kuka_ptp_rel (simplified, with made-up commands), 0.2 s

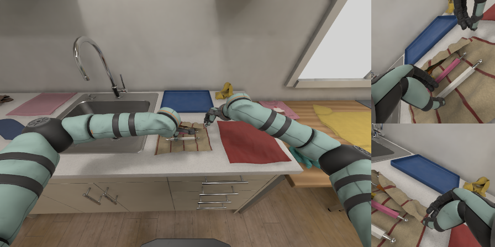R joints 66 50 -48 102 75 -78 91, 581 -99 966, 0 37 -93, 100 0 -1, 8, tips 13 29 105, 18 50 105, 3 50 106. L joints 84 42 -73 107 77 -99 121, 526 42 936, 0 -7 -100, -100 -7 0, 23, tips 12 -22 105, 17 -57 106, 4 -58 105. Torso joints 233. Base. Head 0 35. Camera 155 -1 1362, 73 0 -68, 0 -100 0

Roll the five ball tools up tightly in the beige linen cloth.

R: PTP_REL {A1 0.00, A2 -0.02, A3 0.00, A4 -0.06, A5 0.00, A6 0.02, A7 -0.04}
R: GRIP(8.2)
L: PTP_REL {A1 0.83, A2 0.27, A3 0.68, A4 -0.97, A5 1.25, A6 -0.03, A7 -1.05}
L: GRIP(20.7)
L: SET_thumb({thumb_x 0.9, thumb_y -1.1, thumb_z -1.0})
L: SET_index({index_x 0.0, index_y 1.1, index_z -1.0})
L: SET_middle({middle_x 0.0, middle_y 1.2, middle_z 0.0})
